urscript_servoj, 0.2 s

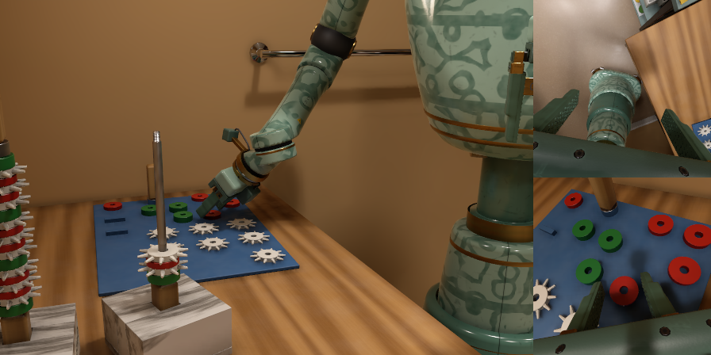R joints -45 18 14 98 136 81 93, 15 -553 29, -19 -68 -71, -96 27 0, 49. L joints 93 12 -109 106 111 -86 119, 349 4 282, 0 0 -100, -1 -100 0, 110. Torso joints 499. Base. Camera 977 -145 393, -92 -28 -28, -29 96 1
servoj([-0.7815, 0.3211, 0.2522, 1.7098, 2.3680, 1.4134, 1.6257]) # right
rq_move(142) # right
servoj([1.6316, 0.2075, -1.8946, 1.8557, 1.9430, -1.4957, 2.0792]) # left
rq_move(0) # left
set_torso([0.499])
set_base([0.000, 0.000, 0.0000])

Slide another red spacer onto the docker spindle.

servoj([-0.7671, 0.3172, 0.2477, 1.6854, 2.3659, 1.3972, 1.6351]) # right
set_base([0.000, 0.000, -0.0005])
